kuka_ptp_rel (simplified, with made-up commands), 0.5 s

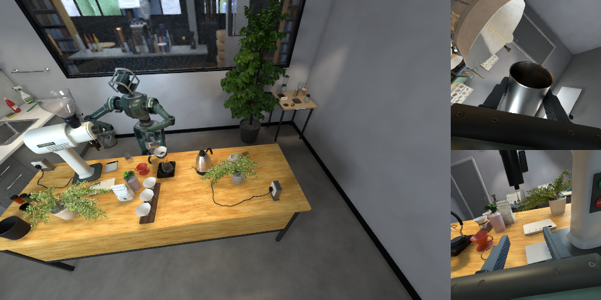R joints 50 57 -75 134 -22 -53 -95, 490 -123 209, 93 36 -9, 36 -93 1, 60. L joints 78 52 -69 84 -4 -73 17, 671 471 369, 74 67 -2, -31 37 88, 57. Torso joints 496. Base. Camera 1587 1127 1274, -71 -6 -70, -8 100 0

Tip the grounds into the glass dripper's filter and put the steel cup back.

L: PTP_REL {A1 7.18, A2 -2.17, A3 -7.43, A4 0.32, A5 6.40, A6 -4.47, A7 -35.19}
L: GRIP(47.4)
